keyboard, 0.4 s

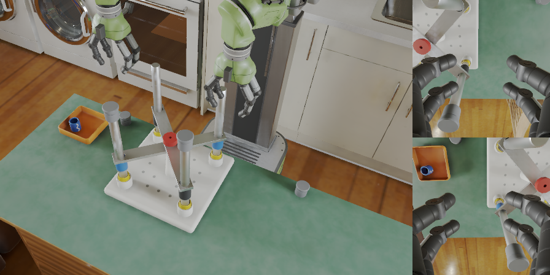R -216 698 913, 0 100 2, 89 1 -45, 56, tips 19 -36 146, 18 35 147, -18 36 146, -18 -36 146. L 88 699 759, 1 100 0, 89 0 -45, 56, tips 19 36 147, 18 -36 146, -18 -37 146, -18 36 146. Base. Camera 1081, 3 74 68, 100 -4 0

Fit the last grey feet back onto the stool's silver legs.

R> d1 r1 w2 x1 L> d1 r1 w2 B -2 0 0.0
